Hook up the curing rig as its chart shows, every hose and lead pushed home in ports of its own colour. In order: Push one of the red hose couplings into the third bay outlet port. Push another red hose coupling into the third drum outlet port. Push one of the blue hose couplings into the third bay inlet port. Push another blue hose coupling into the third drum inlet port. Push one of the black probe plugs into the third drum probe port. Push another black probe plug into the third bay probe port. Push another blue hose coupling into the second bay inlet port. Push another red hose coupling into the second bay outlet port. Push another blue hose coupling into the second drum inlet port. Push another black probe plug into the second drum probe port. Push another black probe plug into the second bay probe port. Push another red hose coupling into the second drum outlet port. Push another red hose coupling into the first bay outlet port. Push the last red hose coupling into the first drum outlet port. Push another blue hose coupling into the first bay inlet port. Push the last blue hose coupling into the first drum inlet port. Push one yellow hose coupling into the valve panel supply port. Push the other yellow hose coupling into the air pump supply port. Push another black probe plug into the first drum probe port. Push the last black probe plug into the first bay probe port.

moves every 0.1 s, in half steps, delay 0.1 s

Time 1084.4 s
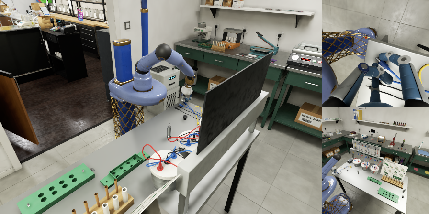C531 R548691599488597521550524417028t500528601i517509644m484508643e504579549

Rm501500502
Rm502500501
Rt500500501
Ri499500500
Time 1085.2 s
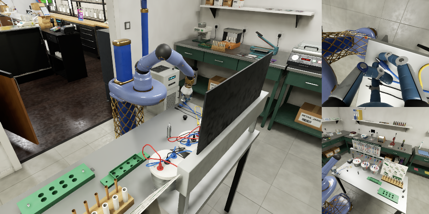C531 R548691599488597521550524417026t500528602i515509646m485509646e504579549

R503458494501500502500
R510434479510504506500
R518420461523506513500
R527430439532510519500
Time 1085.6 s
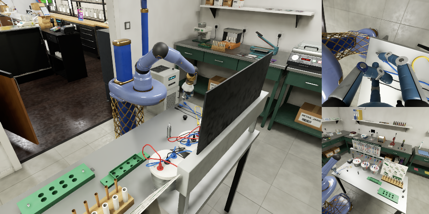C531 R550678596485595528547532417026t500528602i515509646m485509646e497578546

R536456425537510519500
R534498431531508516500
R524530447520506512500
R513538473511504508500
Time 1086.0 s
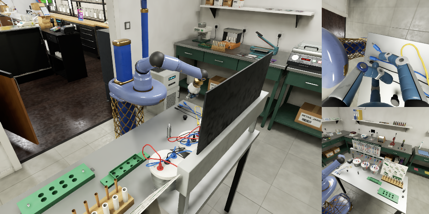C531 R556675583477585548537553424026t500528602i515509646m485509646e496591538

R503530492
R498518501
R500508500
R500504500
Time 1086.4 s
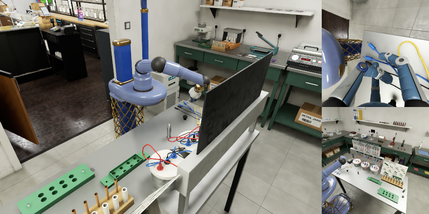C531 R556680582476584550536555425026t500528602i515509646m485509646e498595537

hold
hold
hold
hold
hold
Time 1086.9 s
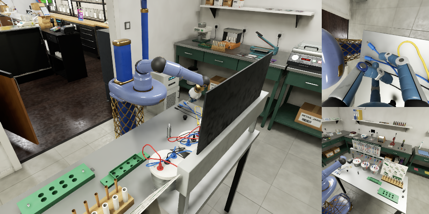C531 R556680582476584549536555424026t500528602i515509646m485509646e497595537

R492516515
R484532531
R479542538
R480540535
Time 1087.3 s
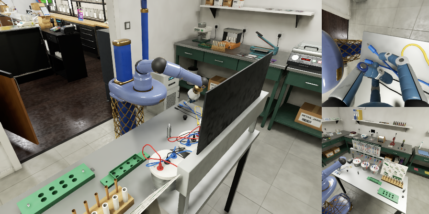C531 R553685587476584550536555424026t500528602i515509646m485509646e498596536

R485532523499502498500
R492524511
R499518503
R500514500
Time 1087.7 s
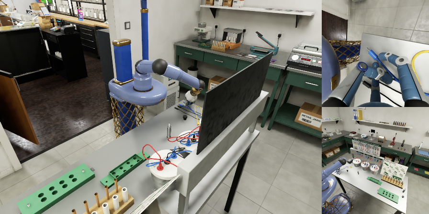C531 R552691590477584549536554424025t500528602i515508646m485508646e499598536

R500510500i500501501m499501501
Ri501503503m499504503
Ri501506504m498507504
Ri502509504m498510504
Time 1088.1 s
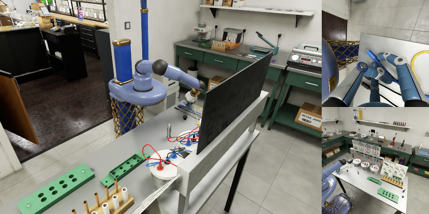C531 R552691590478584549536554424022t500528602i513505645m486505645e499599536

Ri504512504m497513504
Ri503512504m499513504
Rt500500499i483494491m517495491
hold
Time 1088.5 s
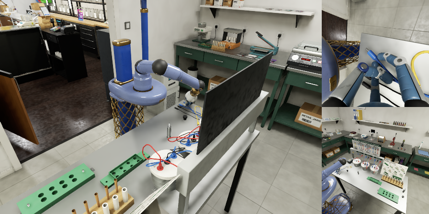C531 R552691590478584549536554424019t500528602i511506646m490506646e499598536

Ri487495493m512495493
Rt500500501i490500496m510500496
Ri491502496
Ri491501496
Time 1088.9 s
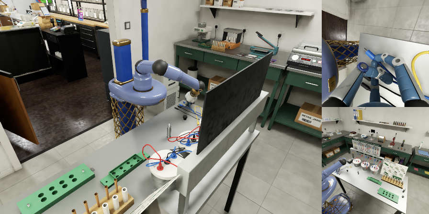C531 R552692590477584549536554424015t500528602i508503644m491503644e499599536

Rt500500498
hold
hold
hold
hold
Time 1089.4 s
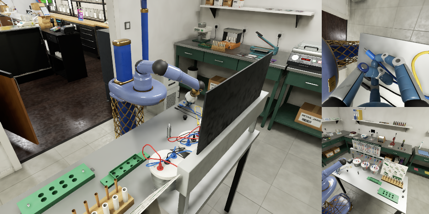C531 R552692590477584549536554424015t500528600i509503644m491503644e499599536

R502480499
R501458497501494497500
R502444495502476479500
R504438491504456460500
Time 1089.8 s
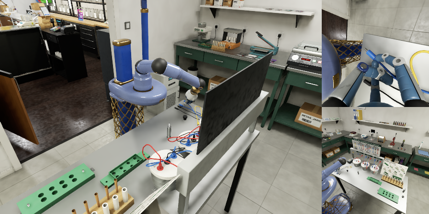C531 R552685590479585548544552427016t500528600i509504644m491504644e496595536

R509432486502446452500
R513426482501444450500e452488489
R519422477500444453500e456494489
R523422470497444454500e464498492
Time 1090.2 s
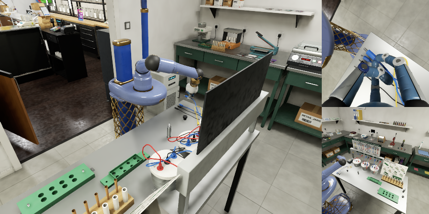C531 R555670586492590543583530453016t500528600i509504644m491504644e486592534

R529426465493444456500
R533426463492444459500
R536428461491444460500
R540430459489444461500
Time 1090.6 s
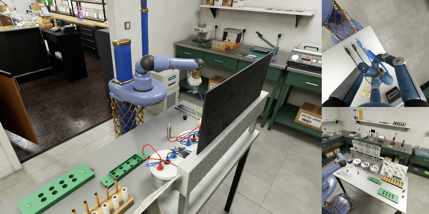C531 R562655578504593537600500490016t500528600i509504644m491504644e481591533

R542432458487444462500
R545434456485444463500
R548434457483444462500
R550434456479444464500e521510501
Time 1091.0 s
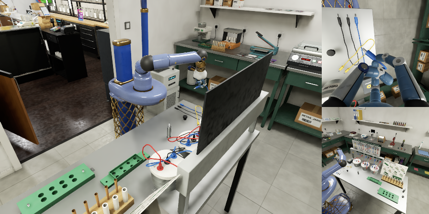C531 R571641569515594531591475532016t500528600i509504644m491504644e483592533

R550436456478446466500e522492509
R554438456476446467500e524478517
R557438457475446468500e529480517
R558440456473448469500
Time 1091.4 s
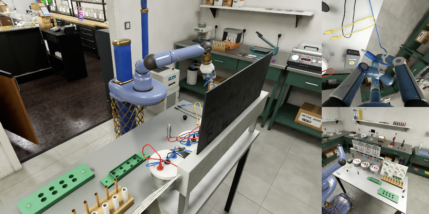C531 R581629560525594525568465564016t500528600i509504644m491504644e486590535

R561442453472450472500
R564442454472450472500
R567442452470450473500
R568446449468452474500
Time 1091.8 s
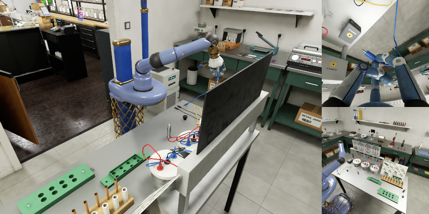C531 R596615549536592518528472592016t500528600i509504644m491504644e498589540

R568450445468454476500
R566458437467456479500
R550482422467458479500
R526512410467460479500
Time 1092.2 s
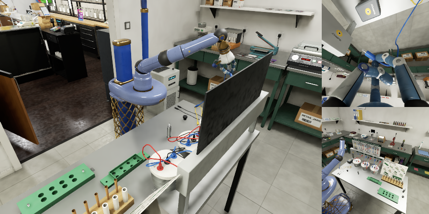C531 R609607536545589511492491599016t500528600i509504644m491504644e510588547

R493542409466462482500
R469560419467464483500
R454572429468466485500e406538436
R447576433470470486500e398524447
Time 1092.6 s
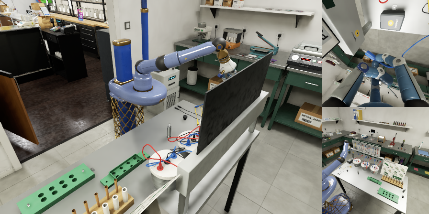C531 R605618519552585504466516593016t500528600i509504644m491504644e499595537

R446580435473472487500e403514460
R448582434475474490500e416516472
R457582425478476493500e442526478
R474576419481480494500e472530485
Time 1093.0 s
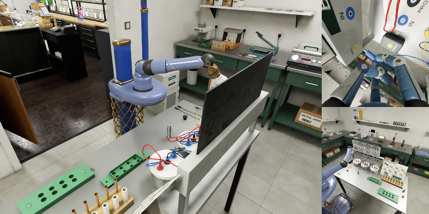C531 R595633507557582499453534581016t500528600i509505644m491504644e485597532

R502558420486486494500e511528494
R523536432489490497500
R528518454
R522506473
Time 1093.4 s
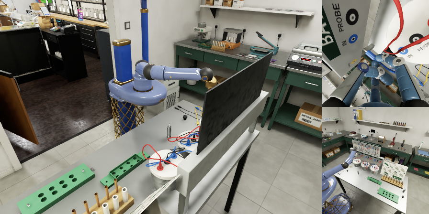C531 R597644491560580499445542573016t500528600i509505644m491504644e488605530

R511500487
R507498496
R504498498
R502498499
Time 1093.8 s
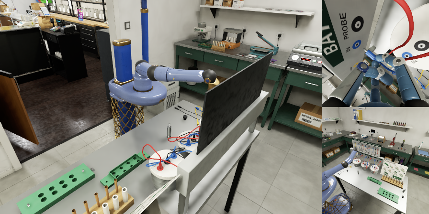C531 R598644489560580498446542573016t500528600i509505644m491504644e492606531

hold
hold
R503496494500498500500
R507494487501496502500
R511494486501496502500
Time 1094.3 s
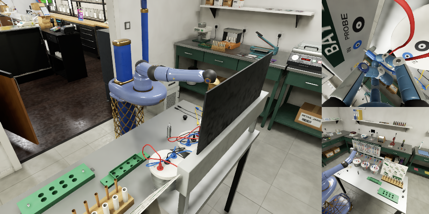C531 R599643488560580498445542572016t500528600i509505644m491504644e495606532

R509494486501496502500
R506498490
R509500495
R510502497
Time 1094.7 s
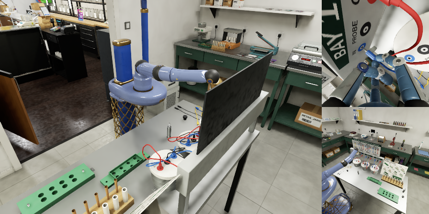C531 R600642486559581501443541571016t500528600i509505644m491504644e500607534

R510502497
R507502496
R507502496
R504500495
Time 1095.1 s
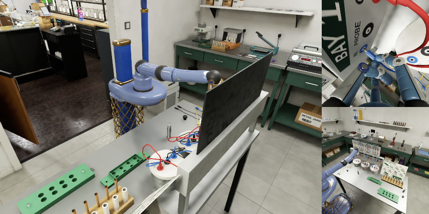C531 R603643485559581500443541571016t500528600i509505644m491504644e504607536

R504500495
hold
hold
hold
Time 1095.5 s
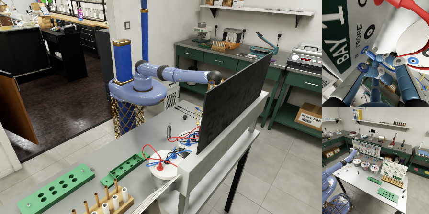C531 R603643484559581501443541571016t500528600i509505645m492505644e506608537

R501496497494508492500
R501496497487514484500
R496498497485516479500
R498500501485516479500
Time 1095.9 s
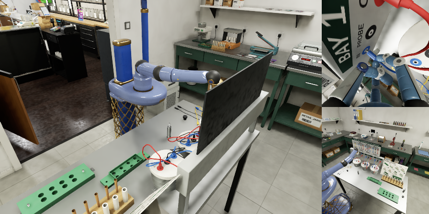C531 R603642484564576492451549572017t500528600i509506645m492506645e493607531

R500498500484516477500
R502498499484516477500e443476494
R502500499484516477500
R503500496483516480500
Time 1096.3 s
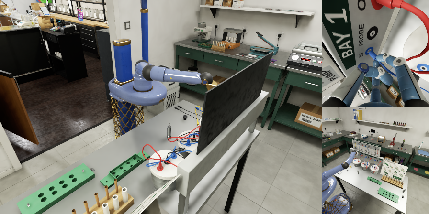C531 R603642484572566478465562570017t500528600i509507645m492507645e484604529

R505500493483516480500
R508500494485516479500
R512498492490508485500e512466514
R514498488e515488508
